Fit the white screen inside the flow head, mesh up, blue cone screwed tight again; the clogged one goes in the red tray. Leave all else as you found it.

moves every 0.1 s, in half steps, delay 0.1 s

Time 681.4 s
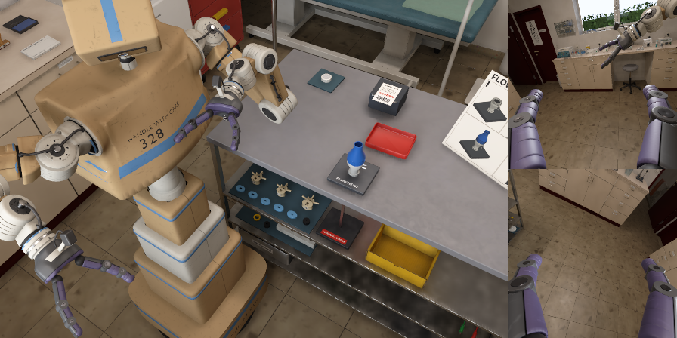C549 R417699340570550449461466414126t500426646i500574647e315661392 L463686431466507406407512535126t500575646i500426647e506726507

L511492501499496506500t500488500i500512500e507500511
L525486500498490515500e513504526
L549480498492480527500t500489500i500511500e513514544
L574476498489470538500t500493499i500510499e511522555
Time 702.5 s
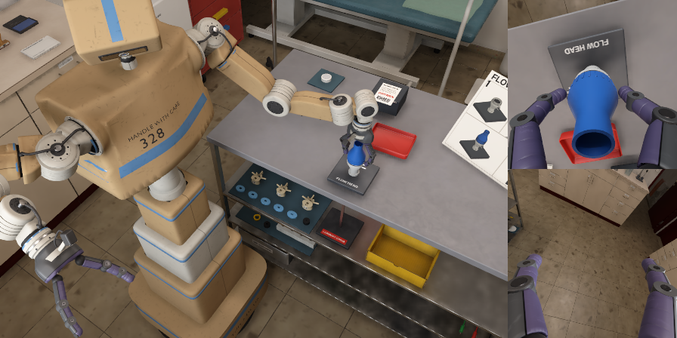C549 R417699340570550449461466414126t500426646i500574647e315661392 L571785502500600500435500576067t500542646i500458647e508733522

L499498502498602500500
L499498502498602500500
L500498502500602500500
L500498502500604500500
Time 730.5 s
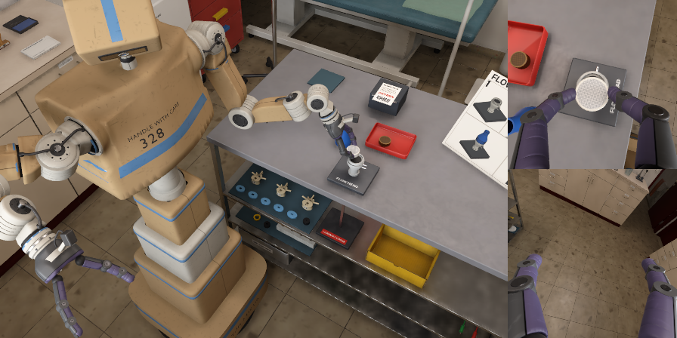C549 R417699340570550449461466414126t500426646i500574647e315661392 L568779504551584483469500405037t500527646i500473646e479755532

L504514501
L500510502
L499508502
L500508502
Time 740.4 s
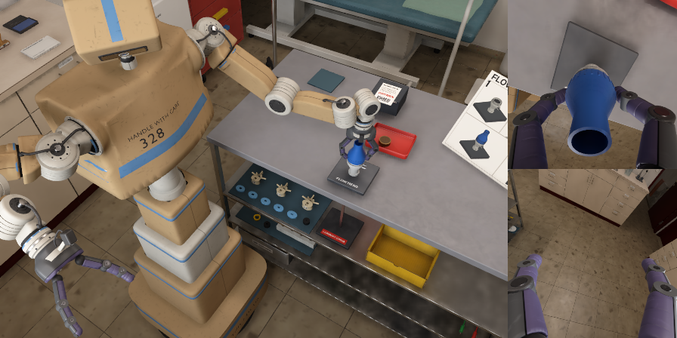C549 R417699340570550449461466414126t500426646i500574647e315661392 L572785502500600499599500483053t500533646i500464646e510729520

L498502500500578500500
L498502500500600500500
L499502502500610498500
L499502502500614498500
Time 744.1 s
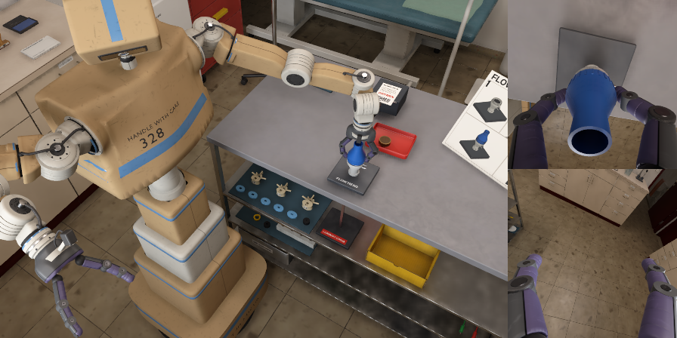C549 R417699340570550449461466414126t500426646i500574647e315661392 L572786502500600500594500467053t500534646i500464646e523711529

L499500502500478500500t500504500i500497500
L499498502500444498500t500507500i500495500
L497496503500410498500i500495500
L497496503500394500500i500497500
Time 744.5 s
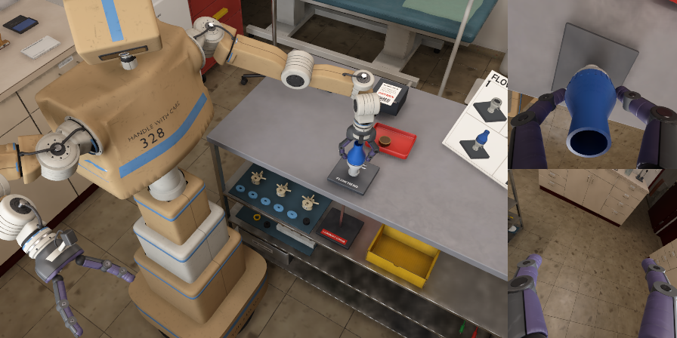C549 R417699340570550449461466414126t500426646i500574647e315661392 L572786502500600500599500488062t500538646i500460646e522713529

L497496503500390500500i500500501
L496496501500390500500i500501500
L497496503500392500500e489524497
L499496502500390500500
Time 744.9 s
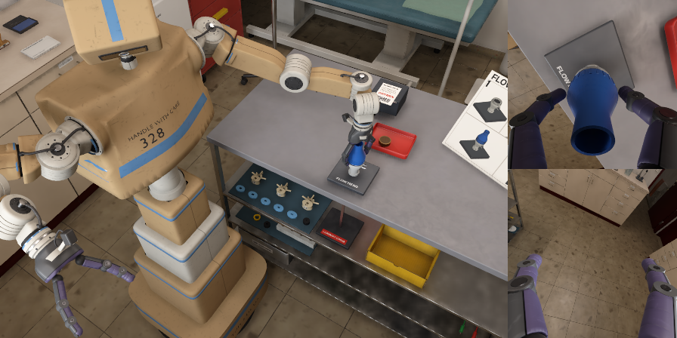C549 R417699340570550449461466414126t500426646i500574647e315661392 L572785502500600500577500564068t500542646i500458647e521716529

L496498501500392500500
L497498503500392500500
L499498502500392500500
L499498502500392500500
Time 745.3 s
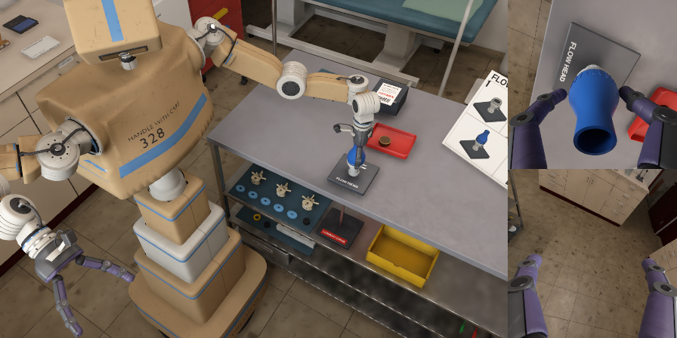C549 R417699340570550449461466414126t500426646i500574647e315661392 L572785502500600500505500600067t500542646i500459646e517722528

L496498501500390500500
L497498503500390498500
L499498502501394498500
L499498502502394500500
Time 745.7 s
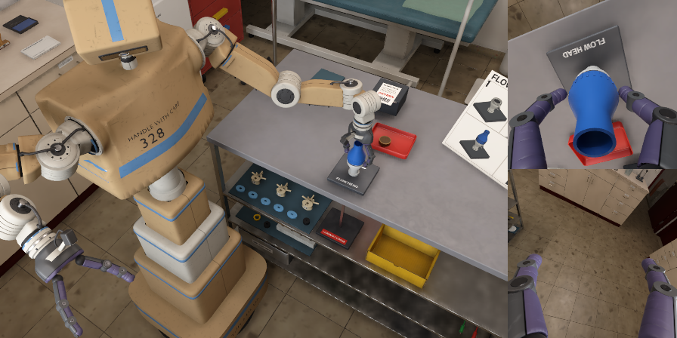C549 R417699340570550449461466414126t500426646i500574647e315661392 L572785502500600500429500570067t500542646i500459646e513728525

L498498500500394500500
L498498500500394500500
L499498502500392498500
L499498502501392498500
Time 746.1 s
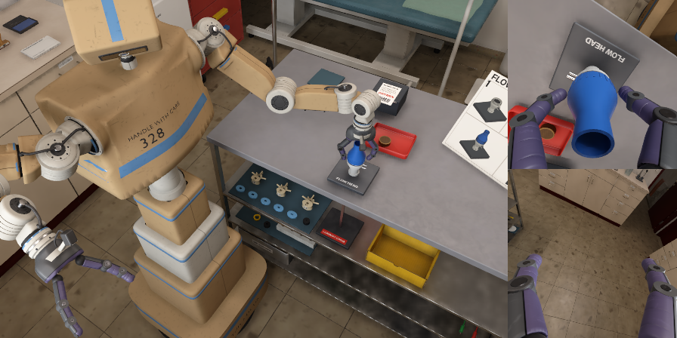C549 R417699340570550449461466414126t500426646i500574647e315661392 L572785502499600500400499496067t500542646i500459646e509732524

L499498502502390500500
L499498502500394500500
L500498502500394498500
L499498502502392500500
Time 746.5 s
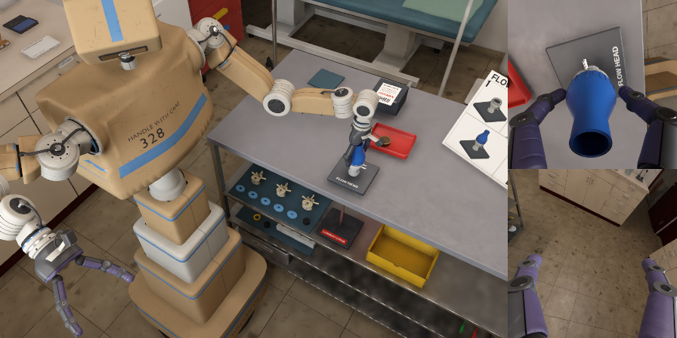C549 R417699340570550449461466414126t500426646i500574647e315661392 L571785502499600500435499424067t500542646i500459646e508734523

L499498502500392500500
L499496502500394500500
L499496502502394500500
L499498502502394500500
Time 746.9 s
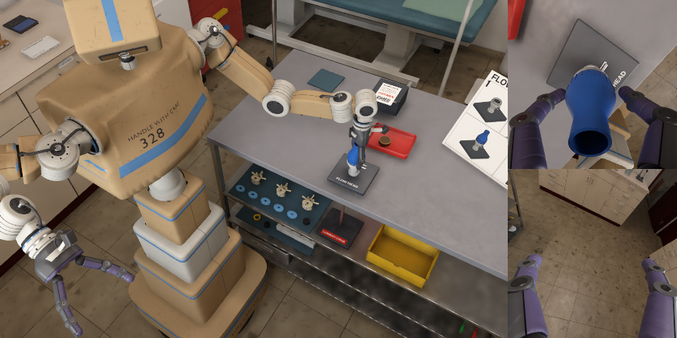C549 R417699340570550449461466414126t500426646i500574647e315661392 L571785502499600499513499401067t500542646i500459646e508734523

L500498502500394500500
L500498502500392500500e508488490
L499498502500400500500
L497496503500436500500
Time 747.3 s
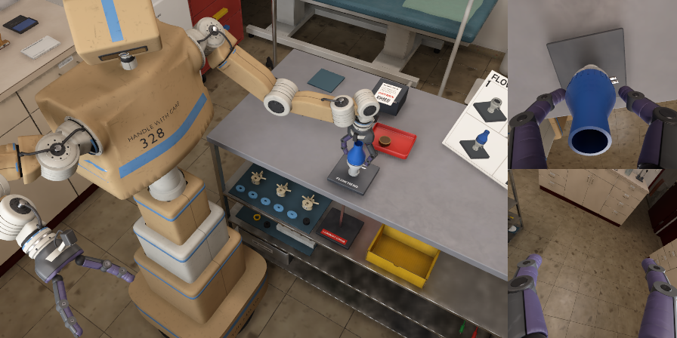C549 R417699340570550449461466414126t500426646i500574647e315661392 L572785502500600499581500441067t500542646i500459646e509731521

hold
L499498502
hold
L499498502500500500500t500495500i500505500
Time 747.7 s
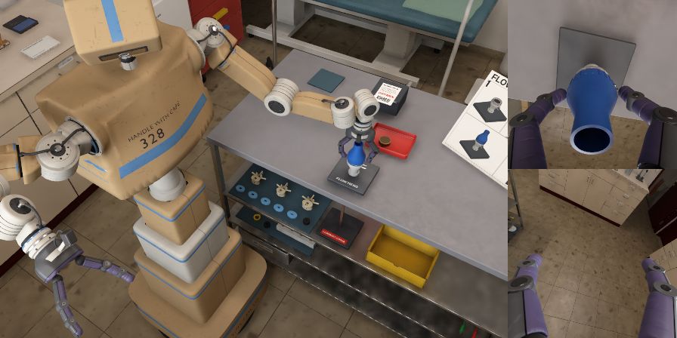C549 R417699340570550449461466414126t500426646i500574647e315661392 L572785502500600500594500466067t500542646i500459646e510731520

hold
Lt500495500i500505500
Lt500495500i500505500
Lt500495500i500500501
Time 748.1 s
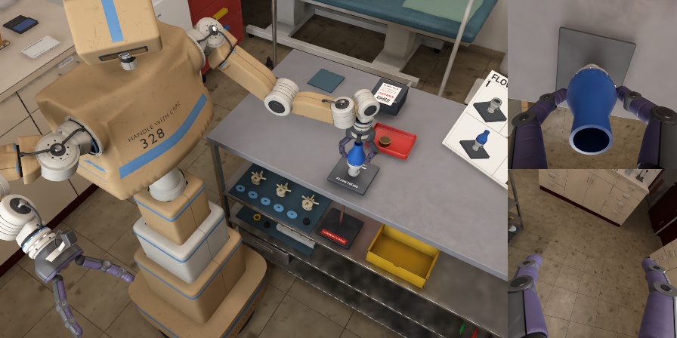C549 R417699340570550449461466414126t500426646i500574647e315661392 L572785502500600500594500466059t500538646i500462646e510731520

Lt500497500i500505500
Lt500489498i500519496
Lt500480495i500532490
L499498502500508500500t500477494i500535489
L499498502500546500500t500475493i500536488
L499498502500588500500
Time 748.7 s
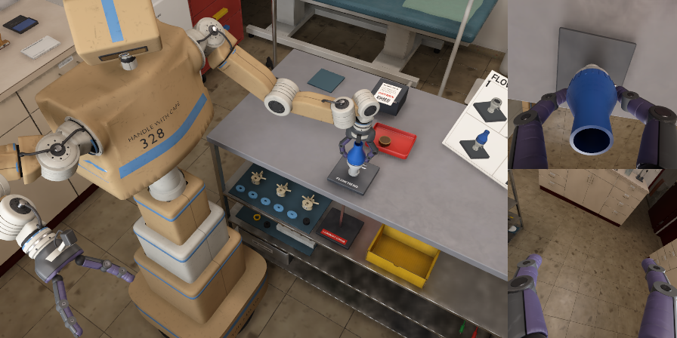C549 R417699340570550449461466414126t500426646i500574647e315661392 L572785502500600500593500464053t500535646i500465646e510731520

L499498502500606500500
L499498502500610500500
L500498502500612500500
L500498502498608500500
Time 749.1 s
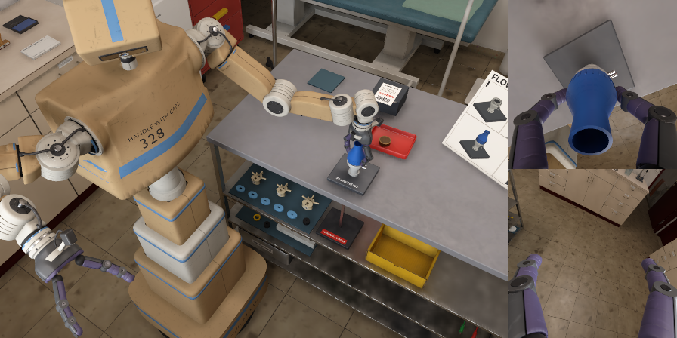C549 R417699340570550449461466414126t500426646i500574647e315661392 L571786502500600500544500410053t500534645i500465646e508733522

L500498502498608500500
L502498501500612498500
L502498501500610498500
L502498500498610500500
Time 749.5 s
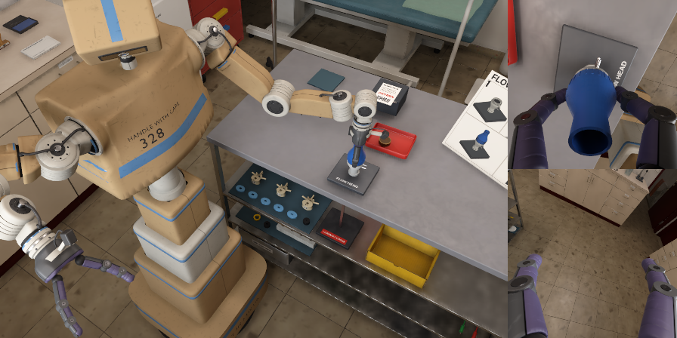C549 R417699340570550449461466414126t500426646i500574647e315661392 L571786503500600501463500407053t500534645i500465646e507734523

L502498500498608500500
L502498500498610500500
L501498498500612500500
L501498498498608499500e515484502
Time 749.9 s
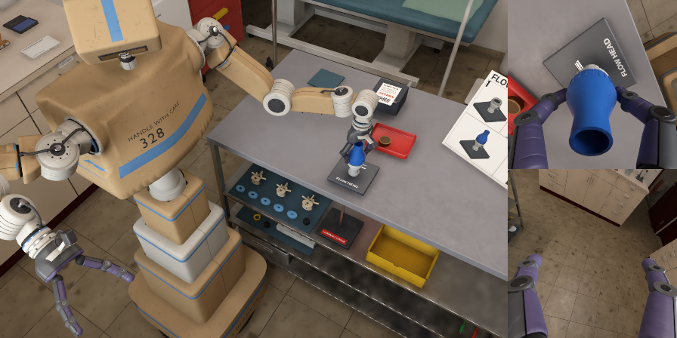C549 R417699340570550449461466414126t500426646i500574647e315661392 L571786503499600501406500466053t500534645i500465646e508734524

L501498498498608500500
L501498496498610500500
L499498496498610500500
L499498496498610500500
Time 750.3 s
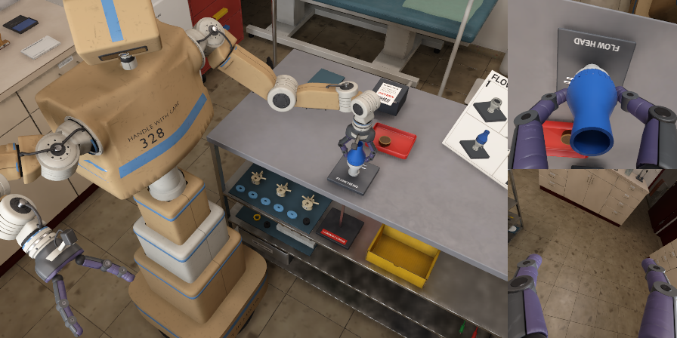C549 R417699340570550449461466414126t500426646i500574647e315661392 L572786503500600501411500546053t500534646i500465646e511730525

L499498496498610500500
L497498497498610500500
L497498497500610500500
L497498497500608502500
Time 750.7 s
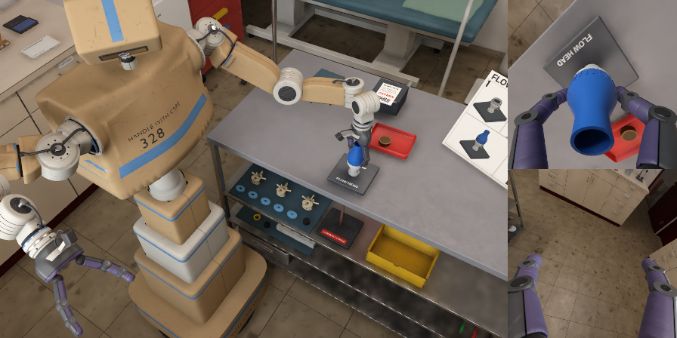C549 R417699340570550449461466414126t500426646i500574647e315661392 L572786503501600500476500597053t500535646i500466646e516725527

L496496499499610502500
L496498499498608500500
L496498499500610500500
L496496499500608502500
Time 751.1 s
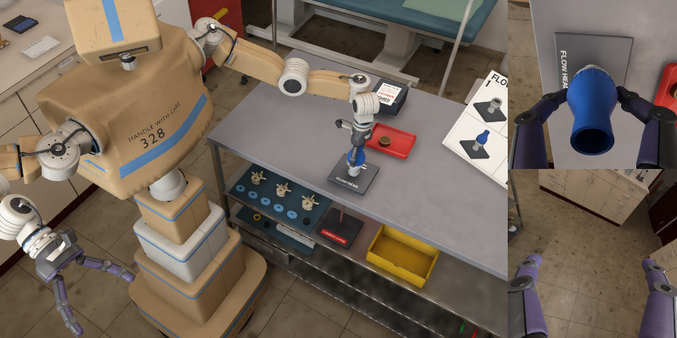C549 R417699340570550449461466414126t500426646i500574647e315661392 L572786503501600500556500583053t500535646i500466646e520718529

L496498501500610502500
L496498501498610500500
L496496501498610500500
L499498502500602500500
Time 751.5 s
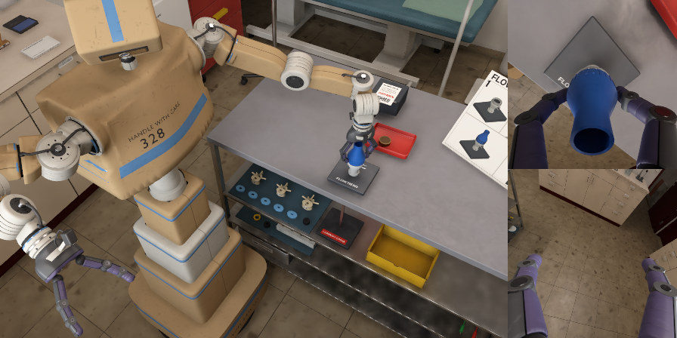C549 R417699340570550449461466414126t500426646i500574647e315661392 L572786502500600500599500514053t500535646i500466646e522713530

L499498502500566500500
hold
L499496502500502500500
hold
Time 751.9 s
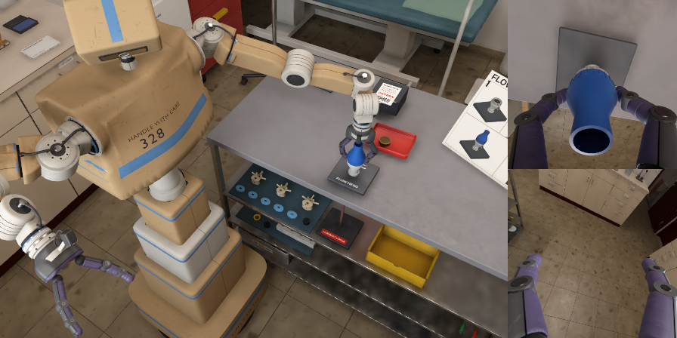C549 R417699340570550449461466414126t500426646i500574647e315661392 L572786502500600500594500466053t500534646i500465646e523711529

Lt500481496i500527493
L499498502500498500500t500494499i500510499
L499498502500494500500t500501500i500499500
L499498502500490500500t500503500i500498500
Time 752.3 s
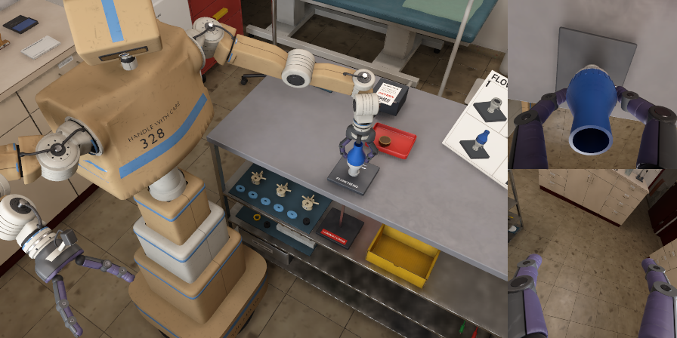C549 R417699340570550449461466414126t500426646i500574647e315661392 L572786502500600500594500466054t500535646i500464647e523711529

L499498502500478500500t500505500i500496500
L497498503500444500500t500507500i500495500e494514501
L497498503500410500500t500504500
L497498503500394500500i500498500
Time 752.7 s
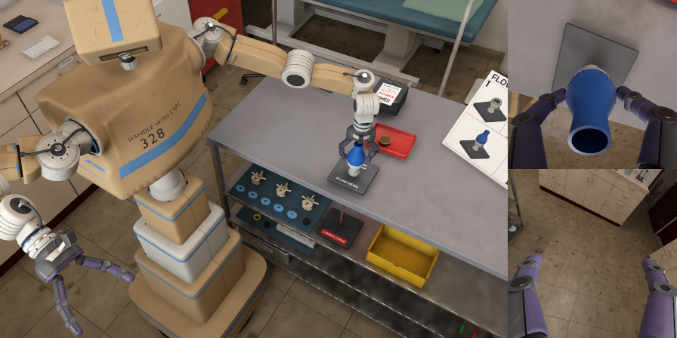C549 R417699340570550449461466414126t500426646i500574647e315661392 L572786502500600500599500488063t500540646i500460647e522712529

L496498501500390500500
L498496500500390498500
L499498502500390500500
L499498502500390500500e488526495
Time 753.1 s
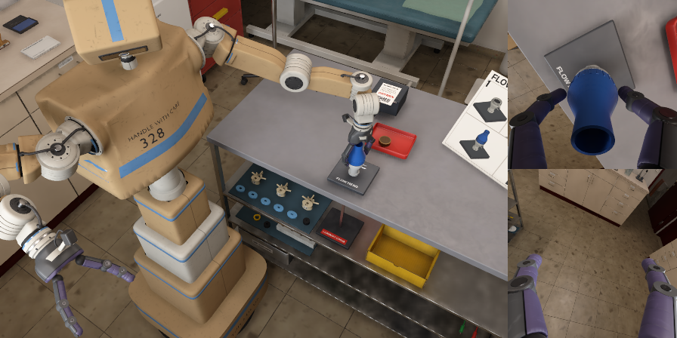C549 R417699340570550449461466414126t500426646i500574647e315661392 L572786502500600500577500564067t500542646i500458647e521716530

L497498503500390500500
L496498501500392500500
L498496500500394500500
L498498500500394500500
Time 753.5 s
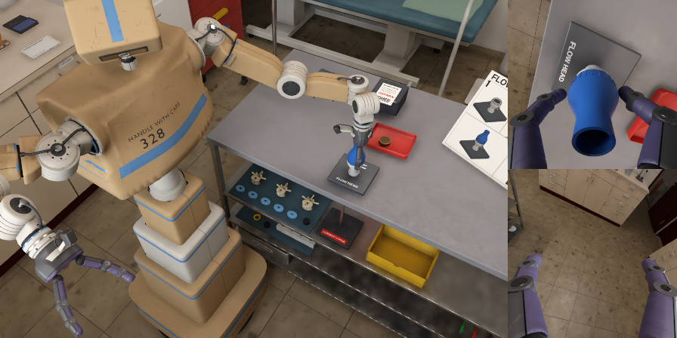C549 R417699340570550449461466414126t500426646i500574647e315661392 L572786502500600500504500600067t500542646i500458647e518721528

L497498503500390500500
L497498503500392500500
L499498502502394500500
L499498502502392500500
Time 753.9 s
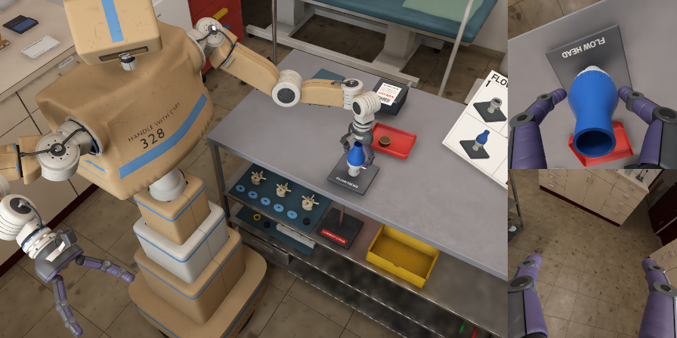C549 R417699340570550449461466414126t500426646i500574647e315661392 L572786502499600500430500571067t500542646i500458647e513728526

L498498500500392498500
L499496502500390498500
L499498502502394500500
L499498502502392500500
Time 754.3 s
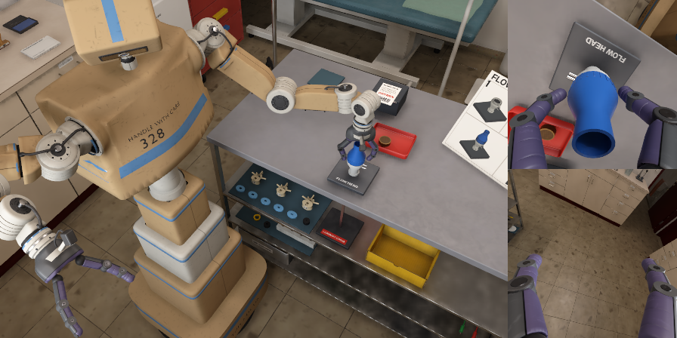C549 R417699340570550449461466414126t500426646i500574647e315661392 L572786502499600500400499496067t500542646i500458647e509732524

L499498502501392498500
L499498502500392498500
L499498502500394500500
L499498502500392500500
